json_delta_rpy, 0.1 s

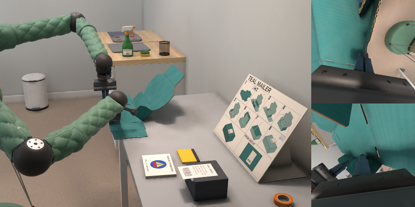R 693 -99 34, 1 77 -64, -18 -63 -75, 0. L 665 31 55, 0 0 -100, -100 1 0, 3. Base. Camera 534 -1684 700, 21 91 -36, 98 -22 0

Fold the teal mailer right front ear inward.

{"left": {"position": {"x": 0.3, "y": 0.1, "z": -0.3}, "grip": 0.00}}
